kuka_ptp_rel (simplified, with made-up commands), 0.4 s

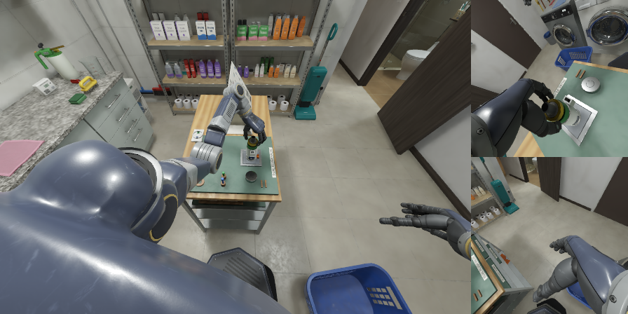R joints 68 35 -47 125 43 -104 61, 436 -261 300, 17 57 -80, 79 -57 -23, 96, tips 15 -12 123, 21 106 124, 4 106 125, -13 107 122, -28 104 102. L joints 18 56 -4 42 41 -103 -96, 588 238 162, 1 0 -100, -4 100 0, 50, tips 16 -11 124, 24 -76 126, 5 -76 126, -10 -43 56, -22 -41 51. Torso joints 735. Head 32 53. Camera 103 33 728, 50 32 -80, 53 -85 -1

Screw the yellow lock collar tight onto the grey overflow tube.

R: PTP_REL {A1 0.00, A2 -0.01, A3 -0.01, A4 -0.11, A5 -0.01, A6 0.07, A7 -0.06}
L: PTP_REL {A1 -2.98, A2 -16.29, A3 5.33, A4 27.88, A5 -10.81, A6 13.83, A7 40.19}
L: GRIP(57.3)
L: SET_thumb({thumb_x -0.7, thumb_y -1.0, thumb_z 0.0})
L: SET_index({index_x 0.0, index_y -4.7, index_z 0.0})
L: SET_middle({middle_x 0.9, middle_y -6.7, middle_z 0.2})
L: SET_ring({ring_x 0.2, ring_y 1.7, ring_z 6.9})
L: SET_little({little_x 0.6, little_y 2.3, little_z 6.8})
